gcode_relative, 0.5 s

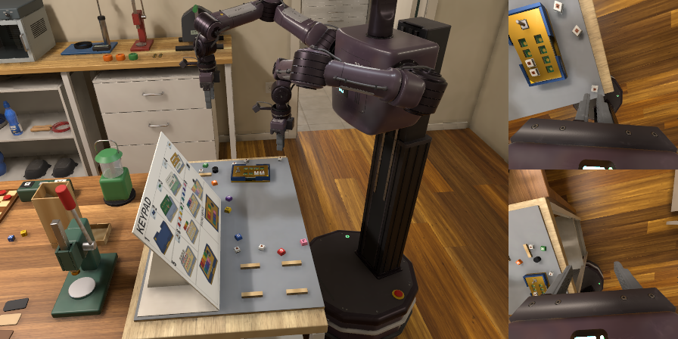R 479 -409 188, 0 0 -100, -40 -92 0, 77. L 297 -162 75, 0 0 -100, -64 -77 0, 13. Base. Camera 828 955 800, -30 -78 -56, -93 37 -3

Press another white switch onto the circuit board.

T1 G91 G1 X0.4 Y0.4 Z0.0
T2 G91 G1 X-2.2 Y-1.4 Z-4.4
